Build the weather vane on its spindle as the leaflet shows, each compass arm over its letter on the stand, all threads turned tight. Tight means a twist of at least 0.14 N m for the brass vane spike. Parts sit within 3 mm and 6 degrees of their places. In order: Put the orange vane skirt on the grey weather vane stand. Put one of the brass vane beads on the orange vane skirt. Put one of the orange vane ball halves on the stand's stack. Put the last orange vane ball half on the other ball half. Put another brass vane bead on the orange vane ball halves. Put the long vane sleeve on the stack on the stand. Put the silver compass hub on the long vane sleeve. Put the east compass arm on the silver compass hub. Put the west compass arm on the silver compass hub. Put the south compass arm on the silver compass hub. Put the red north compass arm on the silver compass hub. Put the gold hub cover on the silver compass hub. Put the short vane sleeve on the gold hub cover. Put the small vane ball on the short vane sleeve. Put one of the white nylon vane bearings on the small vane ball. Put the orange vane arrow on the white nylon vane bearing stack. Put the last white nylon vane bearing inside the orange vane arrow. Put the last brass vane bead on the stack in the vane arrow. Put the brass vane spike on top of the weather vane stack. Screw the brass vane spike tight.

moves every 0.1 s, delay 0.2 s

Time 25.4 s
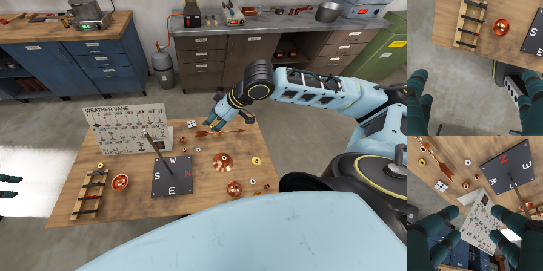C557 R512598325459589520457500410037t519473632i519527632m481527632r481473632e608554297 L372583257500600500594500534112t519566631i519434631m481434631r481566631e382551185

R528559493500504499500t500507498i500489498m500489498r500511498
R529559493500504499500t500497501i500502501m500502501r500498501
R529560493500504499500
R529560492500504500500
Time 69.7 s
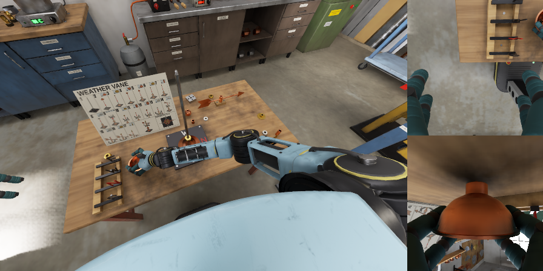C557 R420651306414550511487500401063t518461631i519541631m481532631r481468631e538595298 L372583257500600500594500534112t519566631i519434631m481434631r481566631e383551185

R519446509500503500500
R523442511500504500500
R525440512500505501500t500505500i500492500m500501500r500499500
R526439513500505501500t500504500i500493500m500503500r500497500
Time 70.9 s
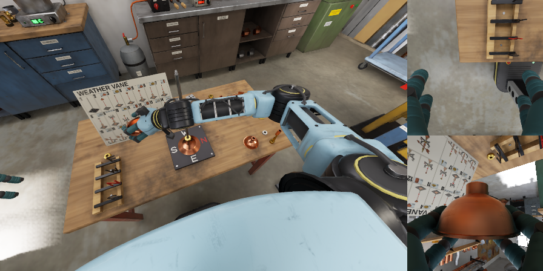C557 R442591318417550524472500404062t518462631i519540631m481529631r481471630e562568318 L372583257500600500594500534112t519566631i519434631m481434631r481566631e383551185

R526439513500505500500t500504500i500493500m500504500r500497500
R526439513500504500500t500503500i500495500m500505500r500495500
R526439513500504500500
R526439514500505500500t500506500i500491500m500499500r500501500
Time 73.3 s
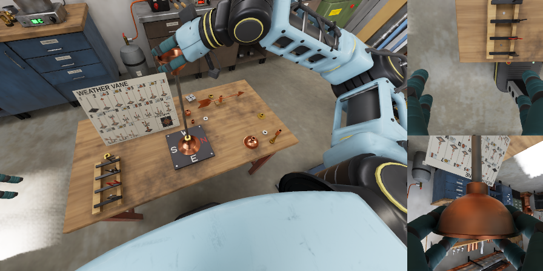C557 R478545338423549540454500411063t518461631i519541631m481528631r481471631e592544311 L372583257500600500594500534112t519566631i519434631m481434631r481566631e382551185

R501538499t500497500
R501546499
R502554499
R502560499e507520493
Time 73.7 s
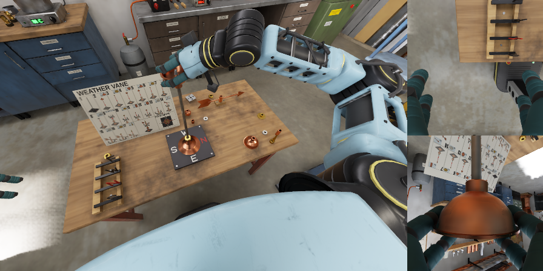C557 R478557338423549540454500411071t518457631i519545631m481532631r481467631e594549310 L372583257500600500594500534112t519566631i519434631m481434631r481566631e383551185

R501563499e504521494
R501564499e503522494
R501564498
R502564498
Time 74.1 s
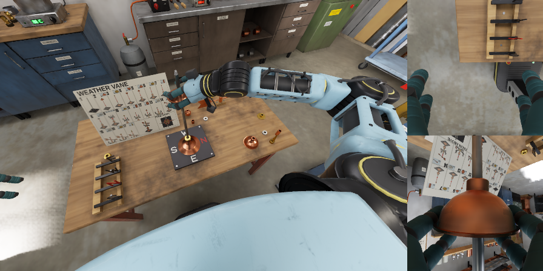C557 R478579339423549540454500411072t518457631i519545631m481532631r481467631e596556308 L372583257500600500594500534112t519566631i519434631m481434631r481566631e382551185

R502564498
R502564499
R501563499i500499500
R501563499
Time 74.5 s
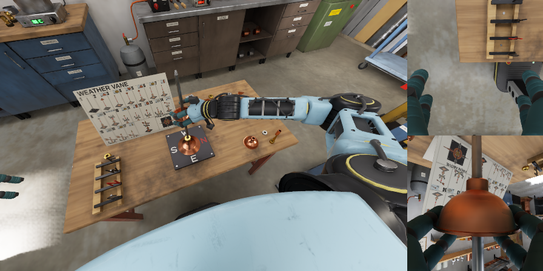C557 R478602338423549540454500411072t518457631i519545631m481532631r481467631e596566305 L372583257500600500594500534112t519566631i519434631m481434631r481566631e383551185

R501558499t500501500
R502550499
R501535499
R501522499t500495499i500505500m500511500r500489500
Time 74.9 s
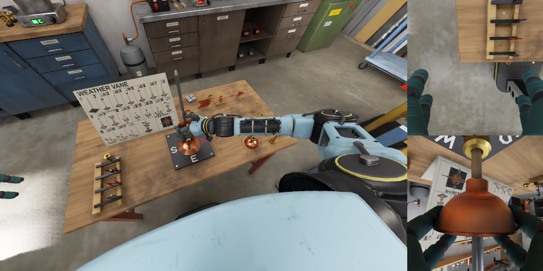C557 R478624338422549539455500411072t518457631i519545631m481532631r481467631e594577302 L372583257500600500594500534112t519566631i519434631m481434631r481566631e383551185

R501510500t500483500i500516500m500523501r500479501
Rt500485500i500516500
Rt500493500i500509500m500515500r500486500
Ri500499499
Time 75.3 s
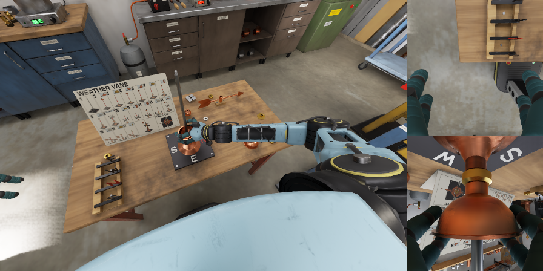C557 R478632338423549540454500411089t518447631i519553631m481545632r481455631e592582300 L372583257500600500594500534112t519566631i519434631m481434631r481566631e383551185

Ri500496500
hold
Rr500499500
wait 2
R512494494t500512500i500488500m500489500r500512500
R524487488r500512500
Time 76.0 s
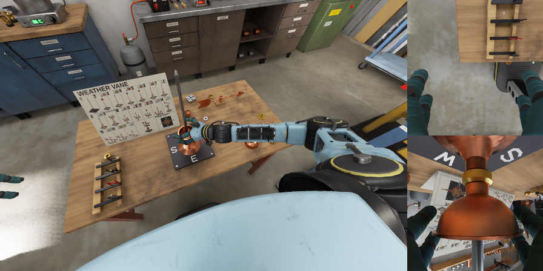C557 R478632338423550540454500411094t518445631i519555631m481555631r481445631e592582300 L372583257500600500594500534112t519566631i519434631m481434631r481566631e383551185

R536483483t500512500i500489500m500489500r500511500
R542483483499501499500t500512500i500489500m500489500r500511500
R549490489498501496500t500512500i500503500m500489500r500511500
R554497496496502493500t500512500m500489500r500511500
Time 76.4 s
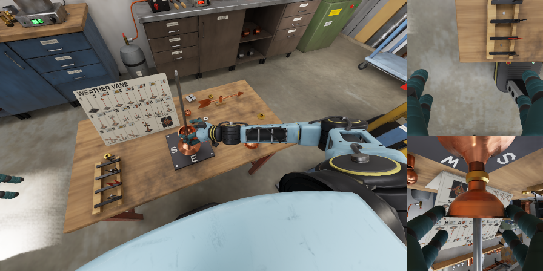C557 R487628334423550540454500411071t518457631i519545631m481544631r481456631e599578297 L372583257500600500594500534112t519566631i519434631m481434631r481566631e383551185

R558505503495503490500t500512500m500489500r500512500
R559508506494503489500t500505500m500488500r500512500
R560510508493504488500t500505500m500495500r500505500
R560510508493504488500t500503500m500494500r500505500
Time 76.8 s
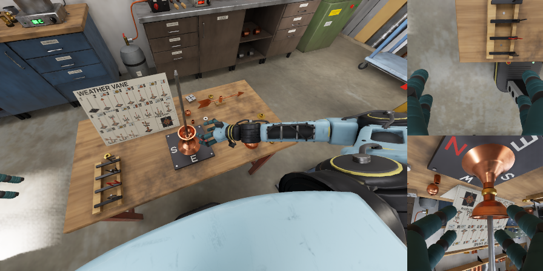C557 R506627333429558540451500413059t518472631i519547631m481532632r481468631e610566291 L372583257500600500594500534112t519566631i519434631m481434631r481566631e382551185

R560511508492504488500t500504499i500495500m500496499r500504499
R560511508492503488500t500502500i500496500r500503500
R560511508492503488500i500489500m500498500
R560511508493504488500i500489500
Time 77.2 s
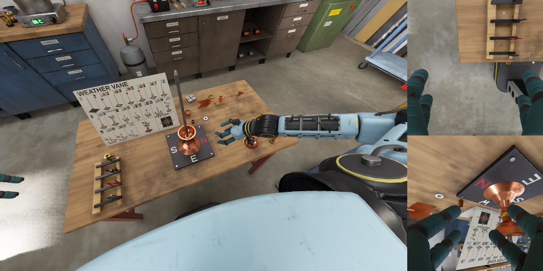C557 R527631336440571537447500415055t518476631i519547631m481526631r481475631e617555284 L372583257500600500594500534112t519566631i519434631m481434631r481566631e382551185

R560511508492504488500i500489500
R560511508492504489500i500489500
R559511508492503489500i500488500
R557511508492503489500t500502500i500497500m500496499r500504499
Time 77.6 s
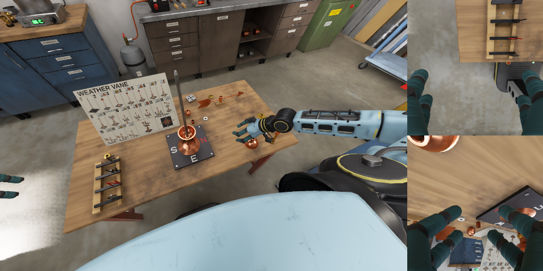C557 R548636339453582532443500418043t518476631i519535631m481524631r481476631e620549278 L372583257500600500594500534112t519566631i519434631m481434631r481566631e382551185

R549509506493503491500t500499500i500494500m500500499r500500499
R538507504495503493500t500499500m500501500r500499500
R522504502m500502500r500498500
R510501501
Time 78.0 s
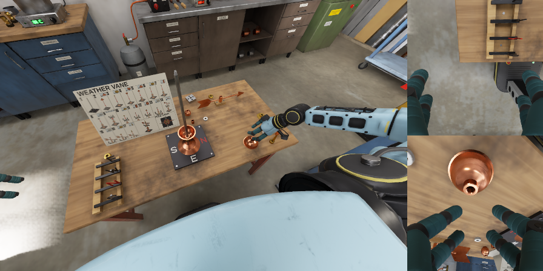C557 R568640342464590526440499420035t518476631i519528632m481523631r481477631e621546275 L372583257500600500594500534112t519566631i519434631m481434631r481566631e382551185

hold
R501499499500500499500
hold
R500500499
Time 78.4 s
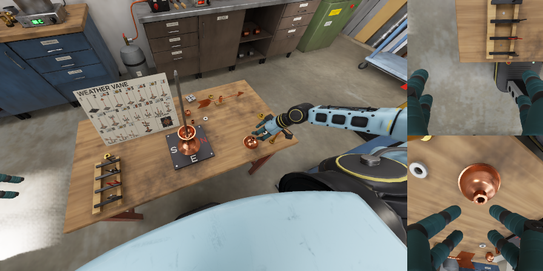C557 R572641342467591525440500420034t518475631i519525632m481524631r481476631e621546275 L372583257500600500594500534112t519566631i519434631m481434631r481566631e382551185

hold
hold
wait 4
R494510501501500502500
R488520502503500504500
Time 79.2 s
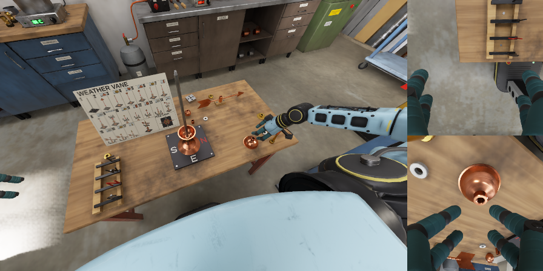C557 R572641342467591525440500420034t518475631i519525632m481525631r481476631e621546275 L372583257500600500594500534112t519566631i519434631m481434631r481566631e382551185

R486525502503500504500
R489522502503500503500t500501500i500498500m500499500r500501500
R493518501502500502500t500504499i500493498m500494499r500506499
R496514500t500501500i500498500m500499500r500501500
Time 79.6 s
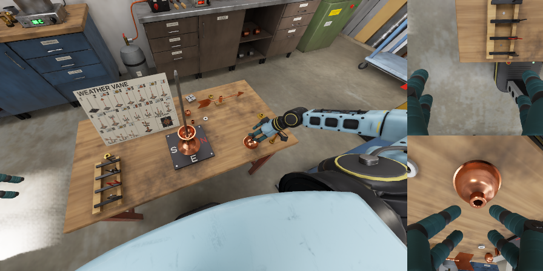C557 R568646343464589527440500420034t518475631i519525631m481525631r481476631e620549278 L372583258500600500594500534112t519566631i519434631m481434631r481566631e382551185

R498508500t500501500
hold
Ri500501500
Rt500506500i500494500m500495500r500505500
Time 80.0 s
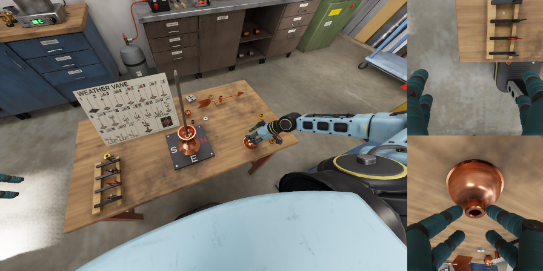C557 R566652344462588528440500420028t518477631i519522631m481522631r481478631e619552281 L372583257500600500594500534112t519566631i519434631m481434631r481566631e382551185

Rt500511500i500494500m500489500r500511500
Rt500504500i500497500m500497500r500503500
Rt500503498i500493497m500494498r500506498
R500500499t500502498i500491497
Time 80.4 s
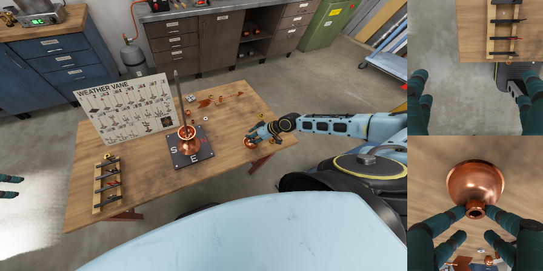C557 R566652344463588528440500420020t518483631i519519632m481517631r481483631e619552281 L372583257500600500594500534112t519566631i519434631m481434631r481566631e382551185

Rt500505498i500489497m500494498r500506498
Ri500491498
Rt500506499
Ri500492498
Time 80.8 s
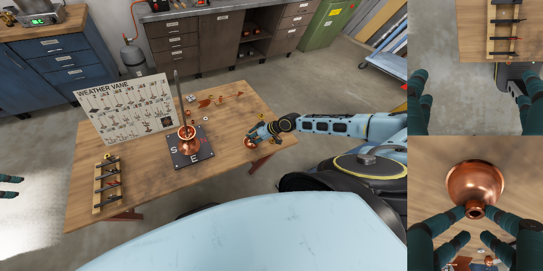C557 R566652344463588528440500420019t518482631i519518631m481513629r481487629e619552281 L372583257500600500594500534112t519566631i519434631m481434631r481566631e382551185

hold
R500497499
R499486499
R498473499
R491460498500498500500
R483452497500496500500
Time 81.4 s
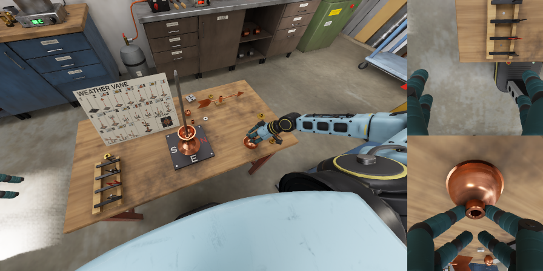C557 R566651344463588528440500420019t518483631i519518631m481511629r481489629e619552280 L372583257500600500594500534112t519566631i519434631m481434631r481566631e382551185

R474447496500495501500
R469444495500494501500e504493491
R466443494500493500500
R465442495500492500500
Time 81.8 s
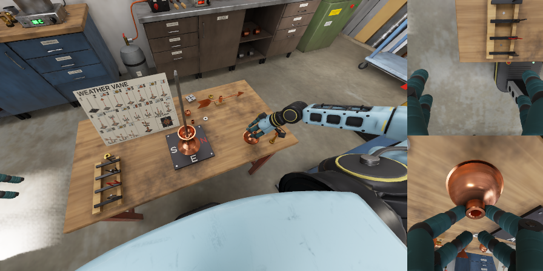C557 R561635343462588527442500418019t518483631i519518631m481511629r481489629e621546276 L372583257500600500594500534112t519566631i519434631m481434631r481566631e382551185

R465442494500492501500
R465442494500493501500
R465442494500493501500
R465443494500493500500
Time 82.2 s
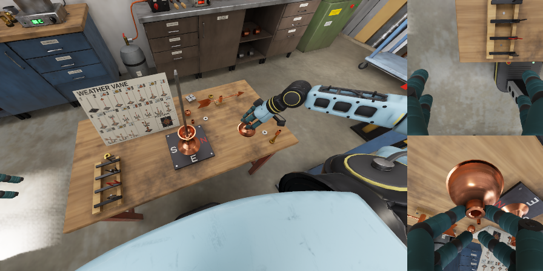C557 R549614341460588524449500414019t518483631i519518631m481511629r481489629e621545274 L372583257500600500594500534112t519566631i519434631m481434631r481566631e382551185

R465442494500492501500
R465442494500492501500
R465442494500492501500
R465442494499493500500
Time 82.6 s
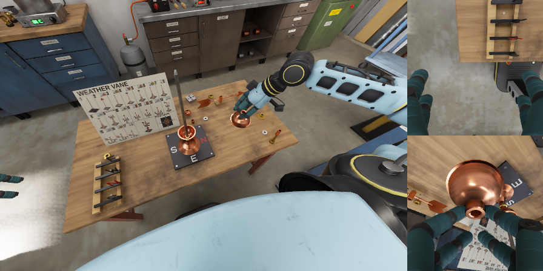C557 R537594339458588521457501410019t518483631i519518631m481511629r481489629e619546280 L372583257500600500594500534112t519566631i519434631m481434631r481566631e382551185

R464442494499493500500e472500542 Le499500500
R465442494500493501500
R465442494500492501500
R465443494500492501500
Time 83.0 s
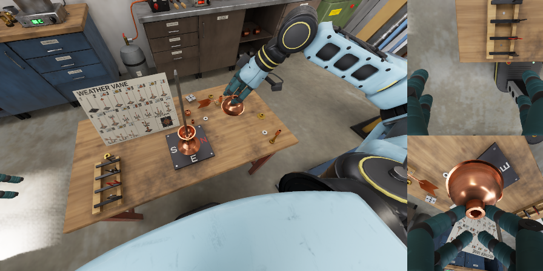C557 R524573337456589516465500406019t518483631i519518631m481511629r481489629e612548293 L372583257500600500594500534112t519566631i519434631m481434631r481566631e382551185

R464444494500493500500
R463445495501493500500
R457451496501493500500
R451459497500493501500e447474523
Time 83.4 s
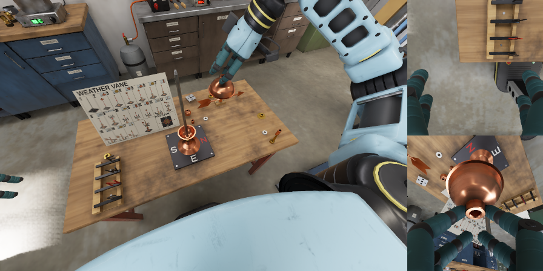C557 R511553336455588512474500404019t518483631i519518631m481511629r481489629e598544307 L372583257500600500594500534112t519566631i519434631m481434631r481566631e382551185

R444472500500493501500
R441484502501494501500
R449494504501495501500
R461500504501497501500
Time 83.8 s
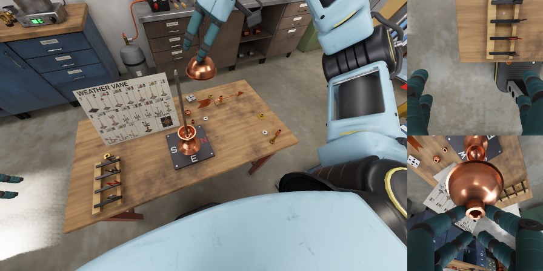C557 R494538335454589508483499402019t518483631i519518631m481511629r481489629e579535316 L372583257500600500594500534112t519566631i519434631m481434631r481566631e383551185

R479502502
hold
R500500500
hold
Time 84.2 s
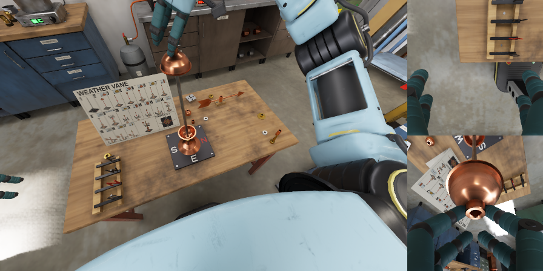C557 R479536336454589505488500401019t518483631i519518631m481511629r481489629e565532319 L372583257500600500594500534112t519566631i519434631m481434631r481566631e383551185

hold
hold
hold
R503499499
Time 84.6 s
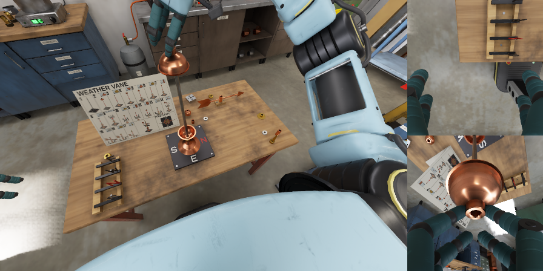C557 R478537336453588506487500401019t518483631i519518631m481511629r481489629e564532319 L372583257500600500594500534112t519566631i519434631m481434631r481566631e383551185

hold
hold
hold
hold
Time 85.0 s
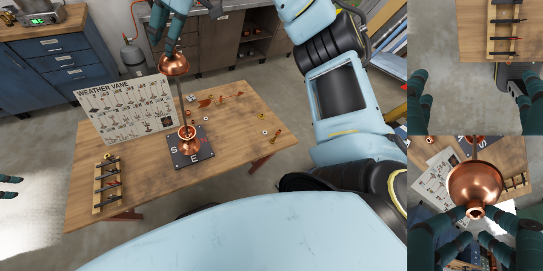C557 R478537336453588506487500401019t518483631i519518631m481511629r481489629e565532319 L372583257500600500594500534112t519566631i519434631m481434631r481566631e383551185

R502504500
R502509500
R502515500
R502519500
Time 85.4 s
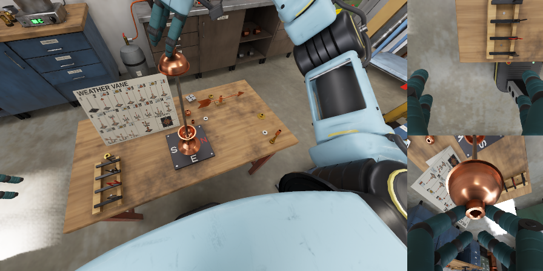C557 R478537336453588506487500401019t518483631i519518631m481511629r481489629e565532319 L372583257500600500594500534112t519566631i519434631m481434631r481566631e383551185

R502522499
R502523499
R502524499e509511500
R501525499500500501500e509512500
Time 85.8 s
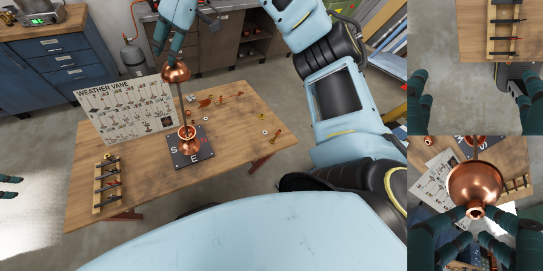C557 R478544336453588506487500401019t518483631i519518631m481511629r481489629e567536319 L372583257500600500594500534112t519566631i519434631m481434631r481566631e383551185

R502530499500500506500e518519498
R504535499501500511500
R505545500502500517500
R506553500503500519500
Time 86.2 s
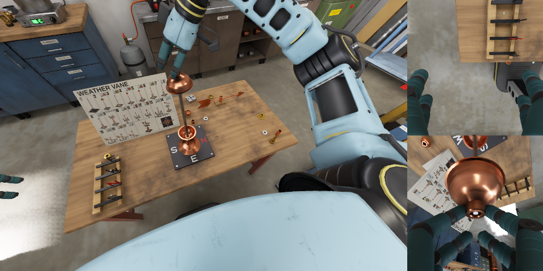C557 R478553336451587506487500401019t519483631i519518631m481511629r481489629e571541319 L372583257500600500594500534112t519566631i519434631m481434631r481566631e383551185

R505559499502500514500
R503563499
R501565499e515524489
R501566499e509521491
